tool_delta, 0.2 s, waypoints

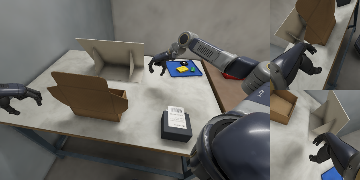R 130 420 566, 0 100 1, -85 0 52, 44, tips 15 17 124, 24 76 125, 6 76 125, -10 40 66, -21 39 60. L -445 397 295, 1 100 0, -73 0 -69, 61, tips 15 -9 124, 24 -84 125, 6 -84 125, -10 -40 66, -21 -39 59. Base. Head -26 45. Camera 1331, 0 71 71, 100 0 0

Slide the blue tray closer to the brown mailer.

R320370540498499589478t500508500i500493500m500493500r500499500l501499500 L499500501500500502500t500500500i500500499m500500500r500500500l500500499 B500499501
